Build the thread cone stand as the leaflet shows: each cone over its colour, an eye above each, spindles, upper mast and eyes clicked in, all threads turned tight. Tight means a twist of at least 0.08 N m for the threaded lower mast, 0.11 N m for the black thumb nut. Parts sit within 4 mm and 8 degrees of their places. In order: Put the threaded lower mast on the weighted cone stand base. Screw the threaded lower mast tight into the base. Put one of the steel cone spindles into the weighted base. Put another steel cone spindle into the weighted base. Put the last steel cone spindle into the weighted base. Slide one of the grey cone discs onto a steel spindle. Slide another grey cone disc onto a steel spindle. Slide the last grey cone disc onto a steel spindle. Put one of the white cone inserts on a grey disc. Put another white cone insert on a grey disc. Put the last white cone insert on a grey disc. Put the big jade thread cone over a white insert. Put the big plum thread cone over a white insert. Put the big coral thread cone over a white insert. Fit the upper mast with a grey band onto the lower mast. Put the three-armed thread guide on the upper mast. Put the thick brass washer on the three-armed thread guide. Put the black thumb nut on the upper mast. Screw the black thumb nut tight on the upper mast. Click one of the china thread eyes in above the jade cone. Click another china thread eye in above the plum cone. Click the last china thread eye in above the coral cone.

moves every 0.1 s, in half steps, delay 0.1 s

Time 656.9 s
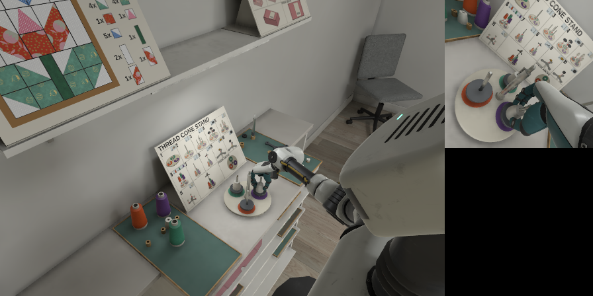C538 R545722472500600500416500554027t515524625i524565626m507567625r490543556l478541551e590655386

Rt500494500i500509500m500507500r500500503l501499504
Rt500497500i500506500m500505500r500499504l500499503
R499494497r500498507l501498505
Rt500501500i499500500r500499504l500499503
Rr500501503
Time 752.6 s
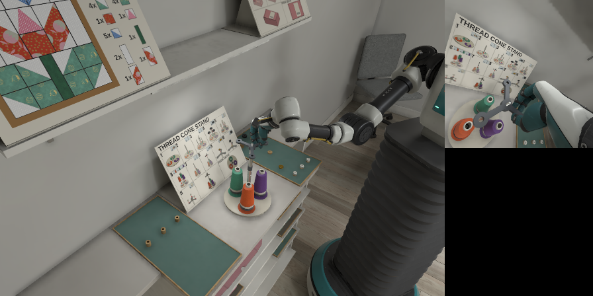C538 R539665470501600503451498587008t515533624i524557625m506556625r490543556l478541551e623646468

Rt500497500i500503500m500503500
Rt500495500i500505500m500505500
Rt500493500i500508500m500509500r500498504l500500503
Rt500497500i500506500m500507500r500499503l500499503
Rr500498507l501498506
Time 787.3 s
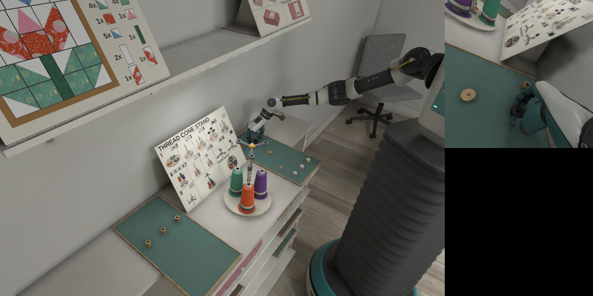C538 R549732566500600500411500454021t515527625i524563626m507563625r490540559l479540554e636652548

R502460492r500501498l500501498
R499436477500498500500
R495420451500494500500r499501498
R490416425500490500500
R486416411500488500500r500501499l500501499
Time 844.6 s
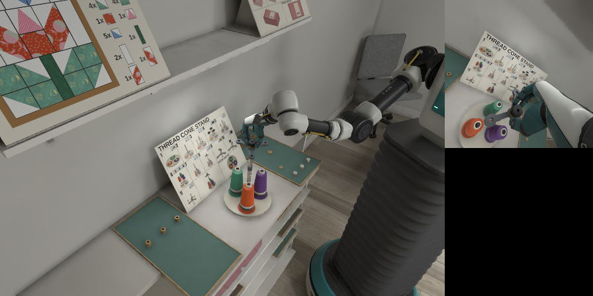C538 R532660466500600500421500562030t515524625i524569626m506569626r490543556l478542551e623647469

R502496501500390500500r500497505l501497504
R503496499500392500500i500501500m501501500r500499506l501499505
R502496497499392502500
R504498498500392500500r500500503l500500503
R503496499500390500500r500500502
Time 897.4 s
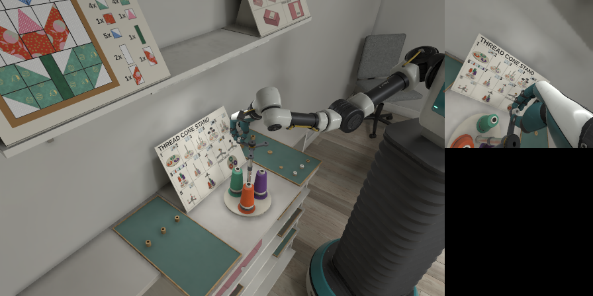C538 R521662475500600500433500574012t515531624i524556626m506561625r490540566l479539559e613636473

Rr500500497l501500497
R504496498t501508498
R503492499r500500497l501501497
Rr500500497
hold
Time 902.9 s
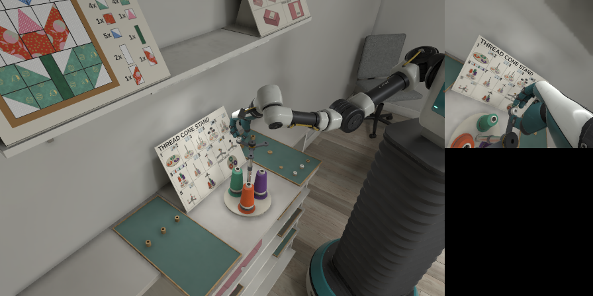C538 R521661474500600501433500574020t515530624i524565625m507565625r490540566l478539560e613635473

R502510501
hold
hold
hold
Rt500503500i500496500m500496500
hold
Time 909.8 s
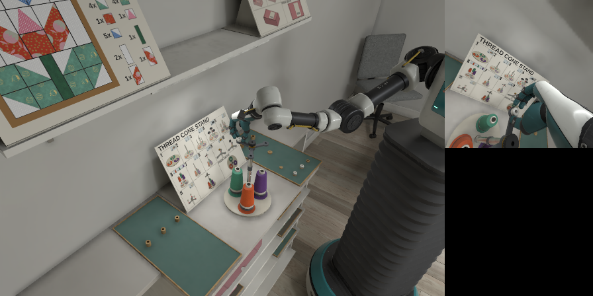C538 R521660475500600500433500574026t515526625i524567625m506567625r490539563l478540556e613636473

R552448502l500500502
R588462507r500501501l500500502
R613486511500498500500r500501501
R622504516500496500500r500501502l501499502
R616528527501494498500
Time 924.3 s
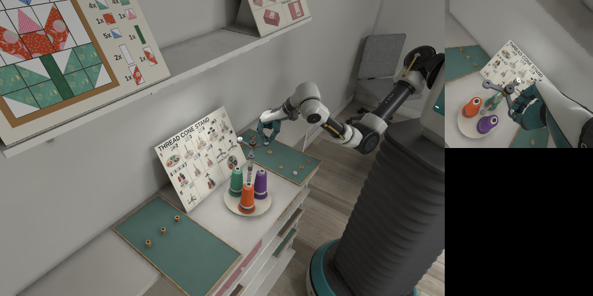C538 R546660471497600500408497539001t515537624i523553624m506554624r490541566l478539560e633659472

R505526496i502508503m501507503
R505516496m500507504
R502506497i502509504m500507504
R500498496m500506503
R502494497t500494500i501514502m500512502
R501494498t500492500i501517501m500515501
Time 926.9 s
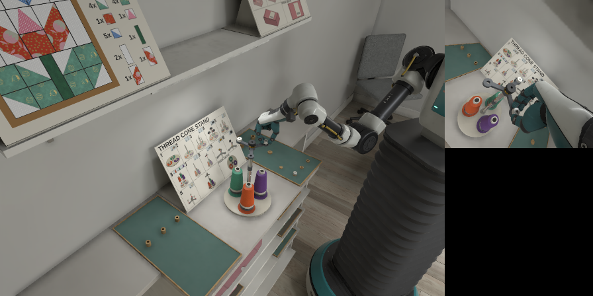C538 R546662471500600501408499539011t515533625i524559626m506560625r490541564l479540558e633659473

Ri499495498r500500497l500500498
Rr500500497l500500498
hold
R503500499i499496499r500501497l500501498
R503498499
R503492499
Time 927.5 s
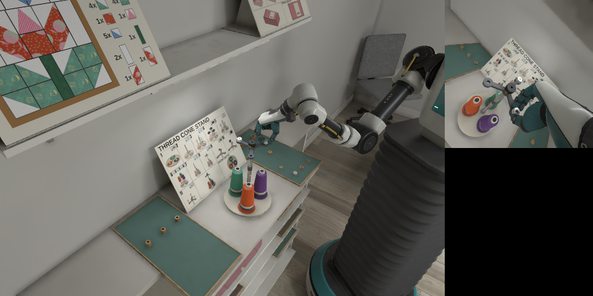C538 R546662471500600500408500539011t515533625i524558625m507560625r490541558l478540554e633659473

R503490499r499501499l500501498
hold
hold
R504496498
R504500498t500506498i499497499m500498499
Rt500502500i500499500m500499500
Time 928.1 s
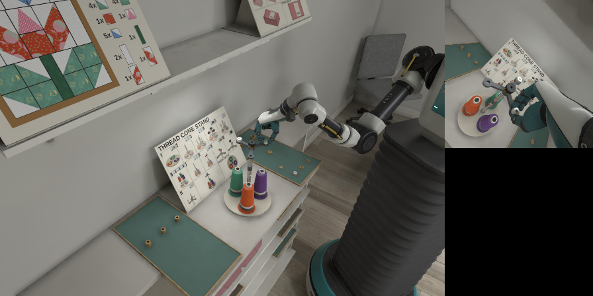C538 R545662471500600500408500538011t515533625i524558626m507560625r490542557l478541552e633659473

R503500499t500499500i500501500m500501500
Rt500497500i500503500m500503500
Rt500495500i500505500m500505500
hold
Rt500498500i500505500m500501500
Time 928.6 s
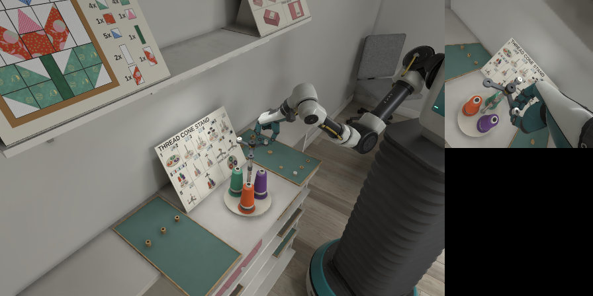C538 R546662471500600500408500538018t515529625i524560625m507564625r490542557l478541552e633659473

hold
Ri500504501
hold
R503492499t500497500i501509501m500504500r500500502l500500501
R504474500r500500503l501498503
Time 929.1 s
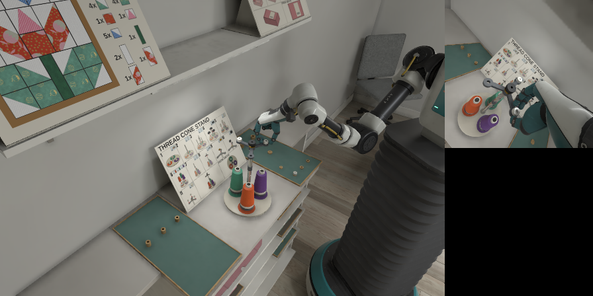C538 R546662471500600500408500538023t515527625i524566626m507565625r490542558l478541552e632659473

R506454506i500506500r500499504l501498504
R519452531500498500500i499499500r500500504l500499502
R536472557500494500500l500500502
R553516565500488500500i500497500r500500502l500500502
R562556556500484500500r500500502
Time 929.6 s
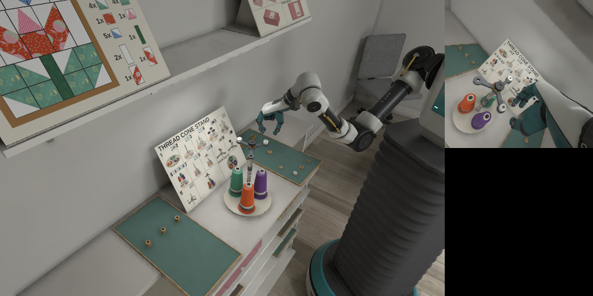C538 R551656480500600500406500535028t515525625i524569626m507568625r490542563l478540556e632662479

R567582545500482500500l500500502
R567590540500482500500
R565592535500482500500r500499501l501500502
R565592532500482500500
R565594535500482500500r500499501
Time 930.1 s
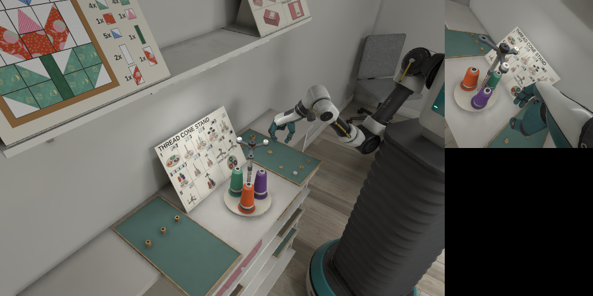C538 R567679491500600500402499520028t515525625i524568626m507568625r490541565l479539559e654677496

R565592535500482500500r500499501
R565592535500482500500
R566592533500482500500
R562590533500482500500
R557586530500484500500
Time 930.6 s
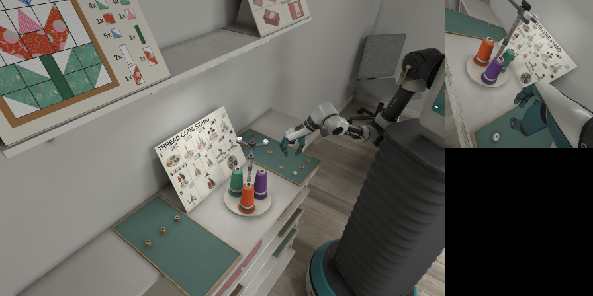C538 R583702500500600500400500504028t515525625i524568626m507568625r490540566l479539560e680681518

R548580525500486500500
R537572519500488500500
R520556509
R508544502
R501526498
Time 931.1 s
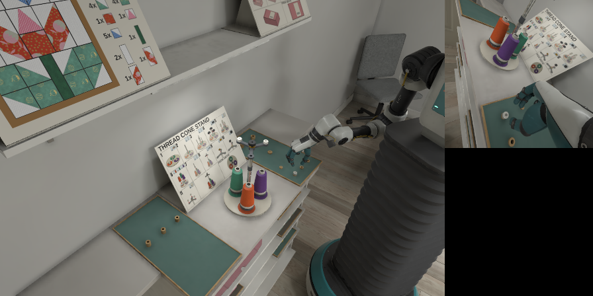C538 R590719504499600500400499496028t515525625i524568626m507568625r490540566l479539560e691678527

hold
hold
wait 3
R498498496
R495498497
hold
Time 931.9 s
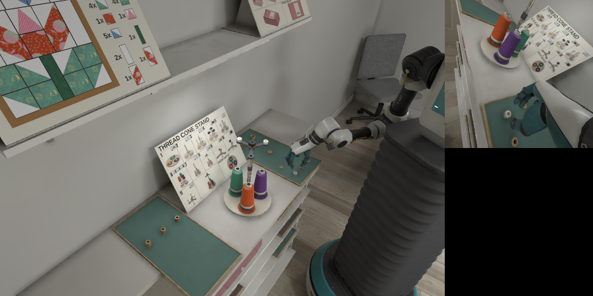C538 R590720504499600500400499496028t515525625i524568626m507568625r490540566l479539560e691679526

hold
hold
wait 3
R502514497
R502532497499498497500
R502542497
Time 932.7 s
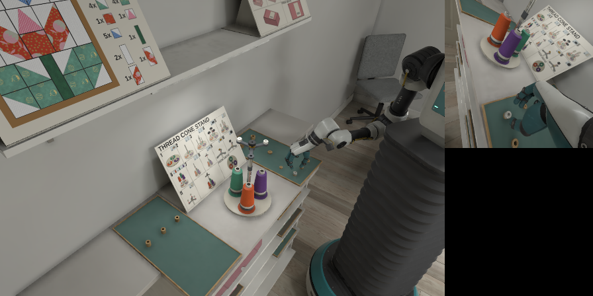C538 R590723504500600500400500496028t515525625i524568626m507568625r490540566l479539560e692679526

R499538497500500500500
R499532497
R500524496
R499512497
hold
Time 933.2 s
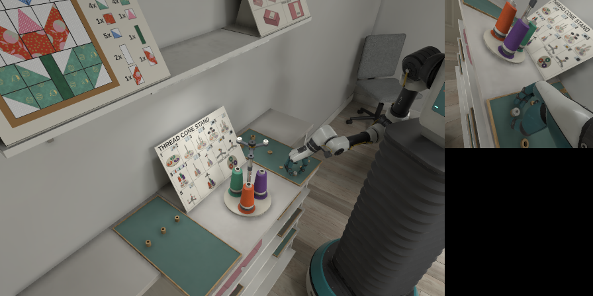C538 R590731504500600500400500496028t515525625i524568626m507568625r490540566l479539560e692679523

hold
Rt500506500i500493500m500496501
hold
Rt500506500i500493500m500495500
Rt500506499i500493499m500494499
Rt500505500i500493500m500494500
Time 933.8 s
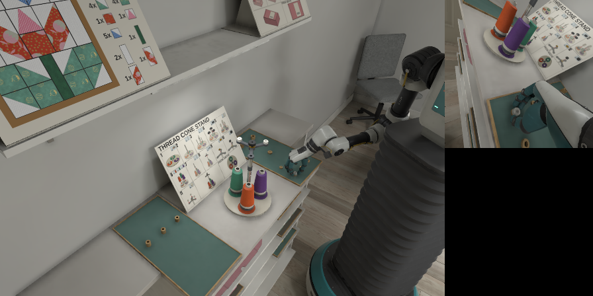C538 R590731504500600500400500496016t515531625i524561626m507563626r490540566l479539560e692679523

Rt500501500i500494500m500495500
Rt500503499i499498499m500499499
R501498498t501508497i499498498m499498498r500500498l500500498
Rt501511496i499498498r500500497
Rt501509497i499496498l501500497
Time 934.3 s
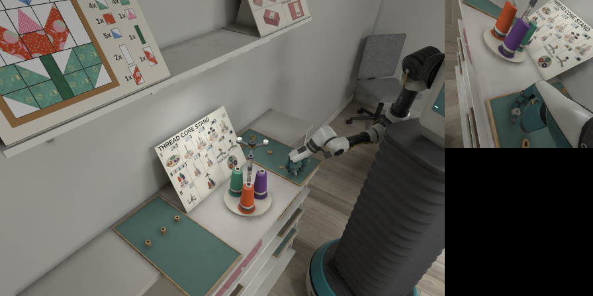C538 R590731504500600500400500496011t515533624i524558626m506560625r490540565l479539559e692679523

Rt501508498i499494498m500495498r500500497
Rr500500497l501501498
Rl500500498
Rm500496499r500500497l500500498
R499484497
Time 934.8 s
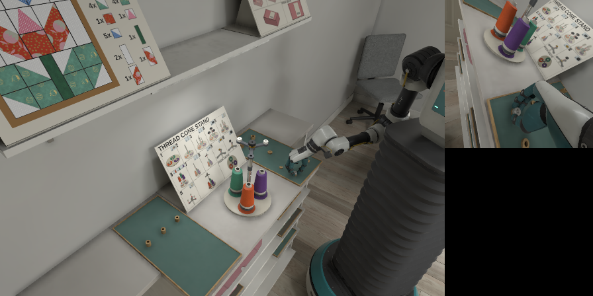C538 R590731504500600500400500496010t515533624i524557625m506560625r490540561l479540555e692679523

R499462497t501509498i499496499r500501497l500501498
R499432497
R500408500
R501390498m500496498r500501498l500501498
R501384498
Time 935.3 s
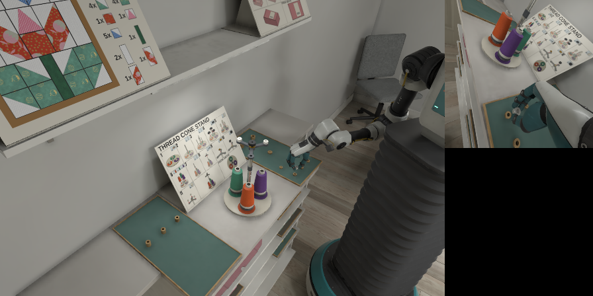C538 R590717504500600500400500496010t515533624i524557626m506560626r490541558l478541553e690678528

R499378497
R498378496r500502499
R499380497
R499376497
R495378493
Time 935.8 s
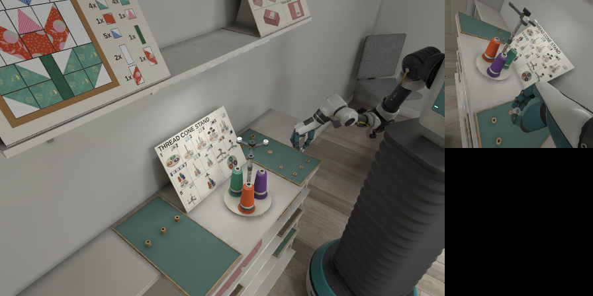C538 R590688504500600500400500496010t515533624i524557626m506560625r490543556l478542551e677675537

R487380486
R471396474
R455422458
R440446443
R429464430
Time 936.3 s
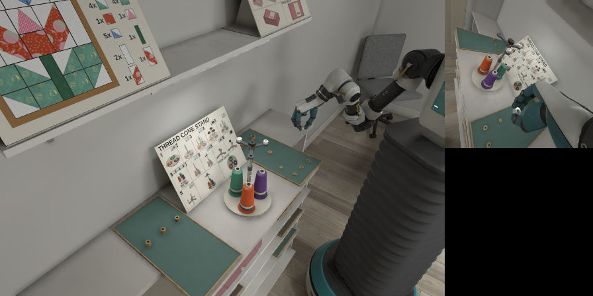C538 R584664499500600500400500496010t515534624i524557625m506560625r490543556l478542551e652676517

R419474424
R412482420
R412482420
R412484420
R412484420
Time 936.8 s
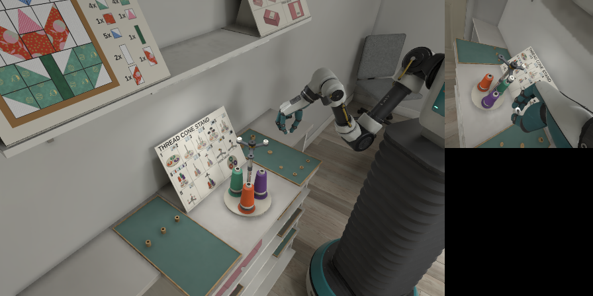C538 R563658480501600500400501496010t515534624i524557625m506560625r490543556l478542551e637667485

R411484422
R412484420
R415484424
R420488427
R430496437
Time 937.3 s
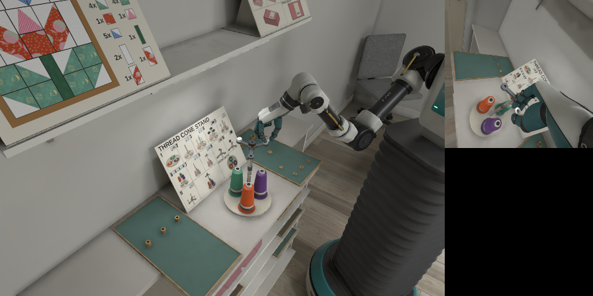C538 R541655461501600500400501496010t515534624i524557625m506560625r490543556l478542551e626652471

R443506447
R462520465
R482528483
R495522497
hold
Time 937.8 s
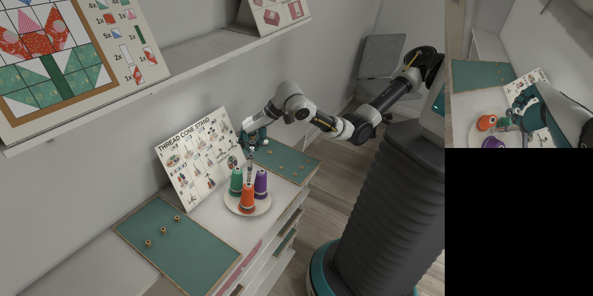C538 R531658452501600500400501496010t515534624i524557625m506560625r490543556l478542551e623647469

hold
hold
hold
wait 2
R505498499
hold
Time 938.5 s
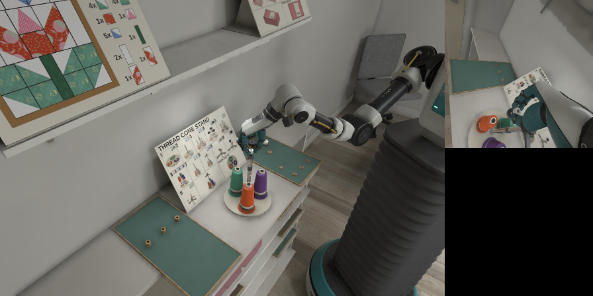C538 R530659452500600500400500496010t515534624i524557625m506560625r490543556l478542551e623648469

R505496499
hold
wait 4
R502502497
R500506496
R502508497
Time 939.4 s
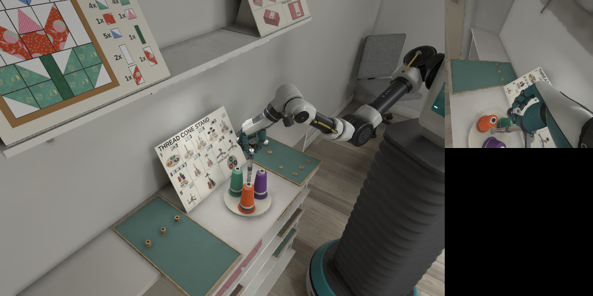C538 R531660452500600500400500496010t515534624i524557625m506560625r490543556l478542551e624648469

R502506497
R504506498
R504504498
R503502499
hold
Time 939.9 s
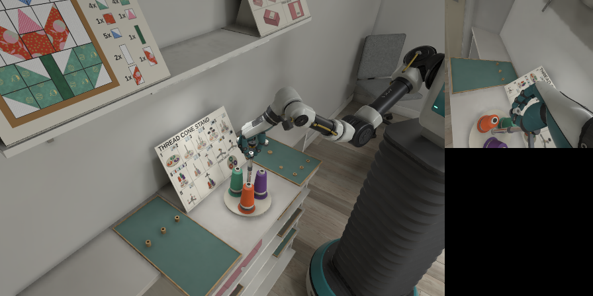C538 R531662451500600500400500496010t515534624i524557625m506560625r490543556l478542551e624649469

hold
hold
Rt502518494i498491497m499490496r500500501l501500501
R503498499t502519493
Rt501506498i499497499m500497499l500500501
Rt500498500i500502500m501502500r500500499l499500499
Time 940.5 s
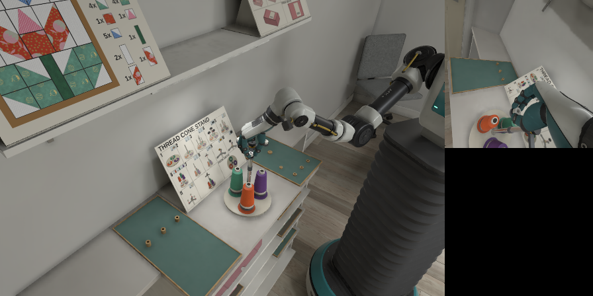C538 R530662452500600500400500496008t515535624i524556625m505560625r490543557l479542552e624649469

Rt500496500i500504500m501504500
Rt500495500i500506500m500506500l500500499
Ri500504500
Rt500498500i500505500m500501500r500499502l501500501
Rr500499503l500499503
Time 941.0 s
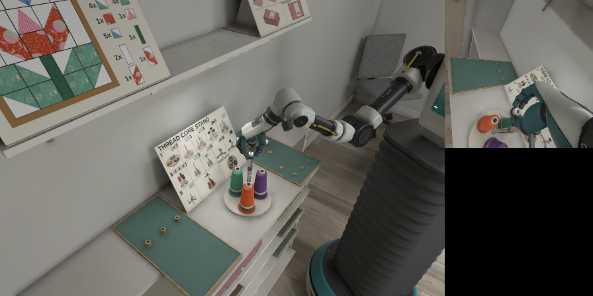C538 R530662452500600500400500496020t515529624i524562625m506566625r490543556l478542551e624649469

Rr500498507l501497504
Rl501498505
R504494498l501500503
R504486498t500501500r500500502l500500502
R503478499r500500502l500500502
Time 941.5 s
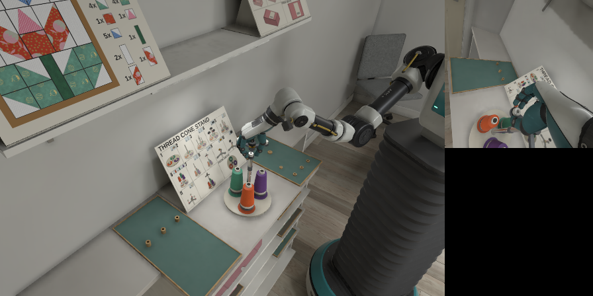C538 R530662451500600500400500496021t515528624i524565625m506565625r490541563l479540556e624649469

R506476501l500499502
R511482501r500500502l500500502
hold
hold
R503496499l501500501
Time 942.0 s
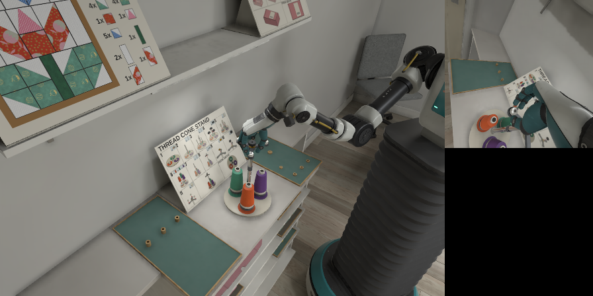C538 R531659452500600500400500496020t515529624i524565625m506565625r491541566l478539559e624648468

Rt500504500i500495500m500495500
hold
Rt500504500i499495500m500495500
Rt500504500i499495500m500495500
Rt500504500
Rt500503499i500498499m500499499
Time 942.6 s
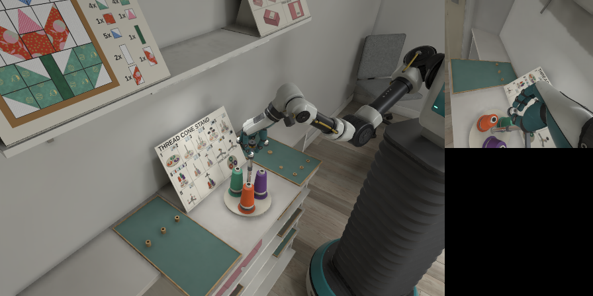C538 R531659452500600500400500496008t515535624i523558626m506557625r491541566l479539560e624648469

Rt501514495i499493497m499493497r499500498l500500498
Rt500504499i500498499m500498499r499500500l500500499
R503500499t501510496i499494498m500494498r500500498l500500498
R503508499t501509496i499495498m500496498r500500497l501500497
R503514499t502516493i498491497m499492497
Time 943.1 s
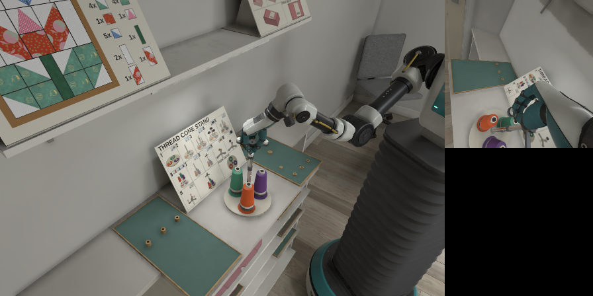C538 R531659452500600500400500496000t516544622i523553624m506552623r490540564l479539558e624648469

R504516498t501508497i499495499m500497499r500500497l501501497
R505522499t500500501i500500501m500501501r500500497l500500498
R504528500t500492503i501506502m501506502r500501504l500500503
R503530502i502507502r500501504l500501504
Ri502509503l500501503
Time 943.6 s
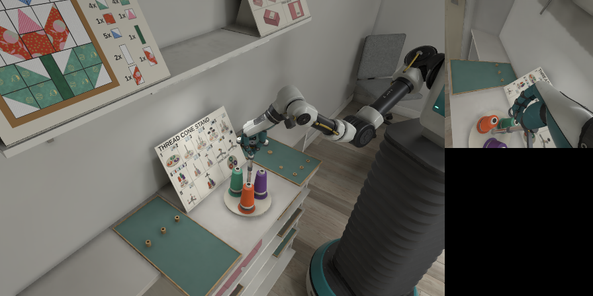C538 R531660452498600499400498496000t515540623i523551623m506552623r490540563l479539557e624649469

Rt500499501m500505503r500500502l500500502
Ri502510503m500505503
Ri502510503m500506503r500499501
Ri502511504m500506503
R503528499i502511504m500507503
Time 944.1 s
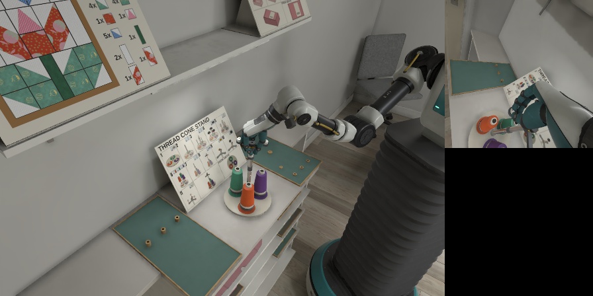C538 R531660452498600499400498496001t515537625i523553623m506554624r490540566l479539560e625649469

R503518499i502512505m501507504
R503506499i503512504
R500500500i503512503m501506503
R498496499t500495500i502517502m500510502
R499496497t500492500i502520501m500514501
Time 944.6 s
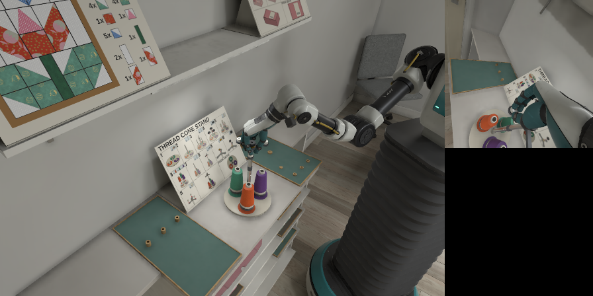C538 R532659452499600500400499496007t515537625i525560627m507558626r490540566l479539560e624649469

Ri499505499m500514501
Ri498495498m500505499
R505492499i498491499m500496499
Ri499495499m500494499
R503496499m500495499
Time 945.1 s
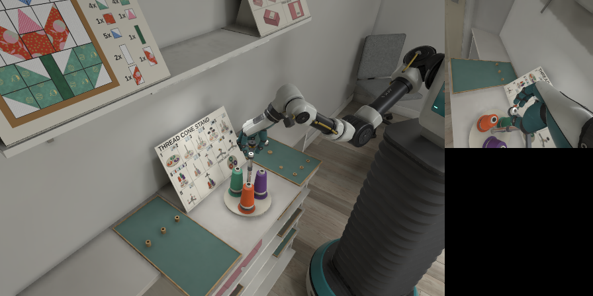C538 R531659452500600500400500496022t515530625i524566626m507568626r490540566l479539560e624648469

R499504497
R495510497
R498514496
R501512498
R504508498
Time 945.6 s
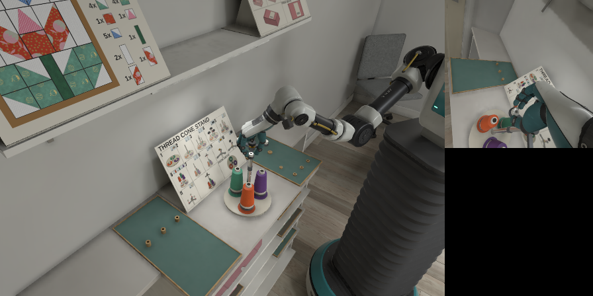C538 R530662452500600500400500496020t515530625i523565625m507564625r490540566l479539560e624649469

hold
hold
R503496499t500506500i500495500m500495500
hold
Rt500506500i500495500m500495500
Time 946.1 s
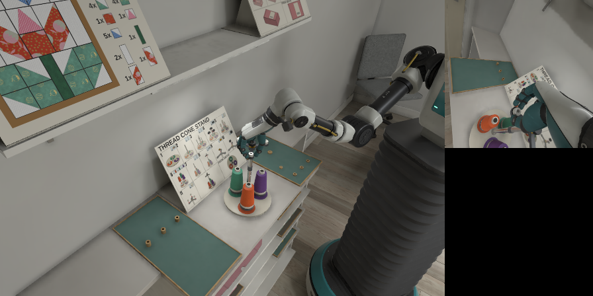C538 R530663451500600500400500496014t515532625i524561626m507562626r490540566l479539560e624649469

Rt500500499i500495500m500500499
Ri500495500
Ri500494500
Rt500507499i500499499m500497500
Rt501511498i499499499m499496500r500500497l500500498
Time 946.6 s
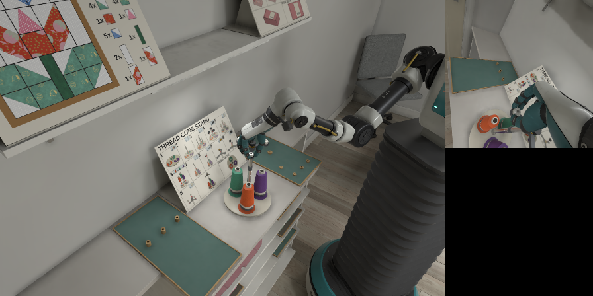C538 R530663451500600500400500496012t515532625i524556626m507562625r490540566l479539560e624649469

Rt501508499i499500499m500497500
Ri499498499m500496498r500500497l500500497
Rr500500497
Rl501501498
Rr500501498l500501498
hold
R503496499
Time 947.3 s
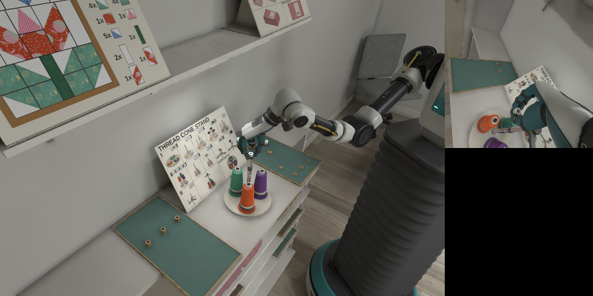C538 R530663452500600500400500496011t515534625i523558625m507562626r490541560l478541555e624649469

R503492499
R503490499
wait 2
R503494499t501508498i500497499m499495498r499501499l501500499
R503498499t501506498i500498499m499496498r500501499
Rt500502500i500499500m500499500r500500499l500500499
Rt500499500i500502500m501501500r500499501l500500501
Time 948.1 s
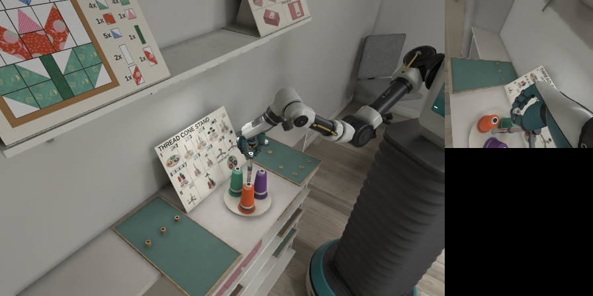C538 R530662451500600500400500496011t515533625i524557625m506562625r490542559l479541554e624649469

Rt500497500i500504500m501504500
Rt500495500i500506500m500506500r500500501l500500501
Rt500495499i500506500m500503500r500500502l500500502
R504496498t500498499m499499500l501499503
Rr500500502l501498503
